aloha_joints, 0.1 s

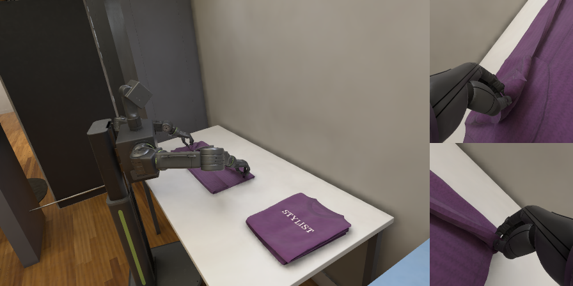R joints 96 34 -119 111 -150 54 -87, 548 -64 43, 18 5 -98, 95 25 19, 1, tips 14 36 102, 19 49 105, 4 50 105, -10 45 103, -23 47 92. L joints 96 126 -114 137 70 -33 5, 321 403 66, 16 -4 -99, -97 18 -17, 1, tips 17 -36 102, 18 -49 105, 4 -48 104, -10 -44 102, -24 -46 92. Torso joints 652. Base. Camera 192 -1273 804, 17 90 -41, 96 -23 -12
[1.675, 2.192, -1.984, 2.384, 1.228, -0.577, 0.086, 0.01, 0.017, -0.036, 0.102, 0.018, -0.049, 0.105, 0.004, -0.048, 0.104, -0.010, -0.044, 0.102, -0.024, -0.046, 0.092, 1.671, 0.587, -2.068, 1.940, -2.617, 0.939, -1.519, 0.01, 0.014, 0.036, 0.102, 0.019, 0.049, 0.105, 0.004, 0.050, 0.105, -0.010, 0.045, 0.103, -0.023, 0.047, 0.092, 0.652, 0.000, 0.000, 0.000]

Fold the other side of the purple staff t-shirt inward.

[1.619, 2.211, -2.053, 2.365, 1.275, -0.467, -0.065, 0.00, 0.014, -0.050, 0.096, 0.017, -0.038, 0.101, 0.004, -0.045, 0.102, -0.010, -0.044, 0.102, -0.024, -0.046, 0.092, 1.646, 0.596, -2.072, 1.958, -2.666, 0.954, -1.493, 0.00, 0.015, 0.051, 0.095, 0.018, 0.039, 0.101, 0.004, 0.045, 0.103, -0.010, 0.046, 0.103, -0.023, 0.047, 0.092, 0.652, 0.000, 0.000, 0.000]
